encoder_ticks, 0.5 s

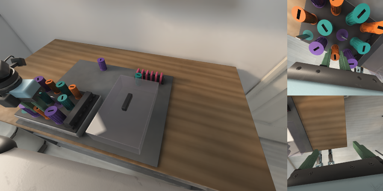R joints 13 133 41 113 133 -87 44, 411 -282 1083, 0 0 -100, 0 -100 0, 110. L joints 123 91 -86 132 -87 93 -129, 350 406 878, 0 0 -100, 17 -98 0, 24. Torso joints 331. Base. Head 11 52. Camera 212 15 1225, 60 12 -79, 20 -98 0
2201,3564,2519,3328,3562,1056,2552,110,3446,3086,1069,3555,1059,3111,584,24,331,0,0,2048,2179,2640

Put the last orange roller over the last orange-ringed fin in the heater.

2201,3563,2519,3328,3562,1056,2552,110,3446,3086,1070,3555,1060,3112,585,35,331,0,0,2048,2178,2640
